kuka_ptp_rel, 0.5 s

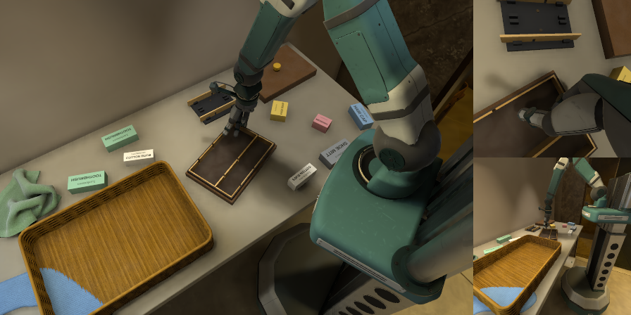R joints 10 38 121 20 64, 460 -35 881, -15 58 -80, 23 -77 -60, 0, tips 52 37 120, 20 45 120, 5 40 64. Torso joints 706. Base. Camera 125 486 1704, 30 -46 -84, -84 -55 0

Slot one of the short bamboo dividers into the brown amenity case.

PTP_REL {A1 2.18, A2 8.81, A3 -20.64, A4 10.61, A5 -41.28}
